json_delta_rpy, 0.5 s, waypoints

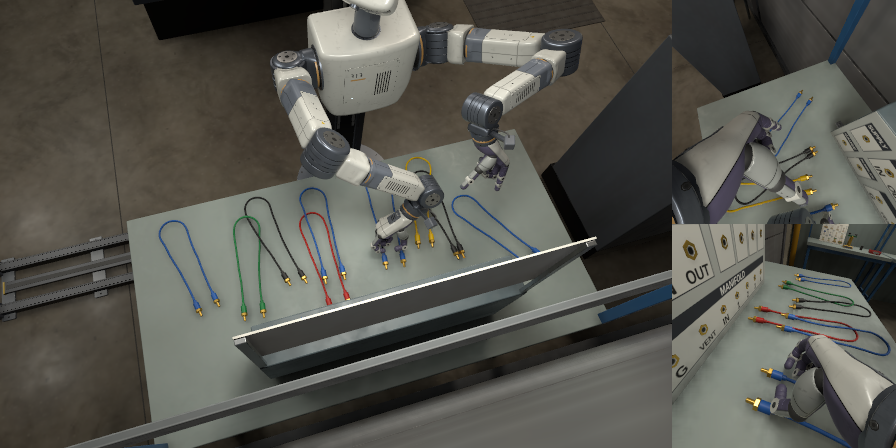R 582 -62 34, 45 -6 -89, -13 -99 0, 14, tips 17 25 106, 18 66 107, 6 44 74, -10 40 66, -22 39 59. L 536 178 251, 43 -39 -81, -6 -91 41, 72, tips 15 12 123, 16 -106 124, 6 -44 74, -10 -40 66, -21 -39 60. Base. Camera 985 -370 1350, -37 13 -92, 27 96 2

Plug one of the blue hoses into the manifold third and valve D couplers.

{"right": {"position": {"x": 6.1, "y": -12.3, "z": -17.8}, "rotation": {"roll": 0.1, "pitch": 0.0, "yaw": 0.0}, "thumb": {"thumb_x": 0.0, "thumb_y": 0.5, "thumb_z": 0.9}, "index": {"index_x": -0.9, "index_y": 1.5, "index_z": 0.9}, "ring": {"ring_x": 0.0, "ring_y": 0.0, "ring_z": 0.8}, "little": {"little_x": 0.1, "little_y": 0.0, "little_z": 0.9}}, "left": {"position": {"x": 0.2, "y": 0.0, "z": 0.1}, "thumb": {"thumb_x": -0.1, "thumb_y": -0.3, "thumb_z": 0.1}, "index": {"index_x": 0.2, "index_y": -0.1, "index_z": 0.4}, "middle": {"middle_x": -0.2, "middle_y": 0.4, "middle_z": -0.4}, "ring": {"ring_x": -0.1, "ring_y": 0.0, "ring_z": 0.0}, "little": {"little_x": 0.3, "little_y": -0.1, "little_z": -0.1}}, "base": {"forward": 0.0, "left": 0.1, "turn_left": 0.0}}
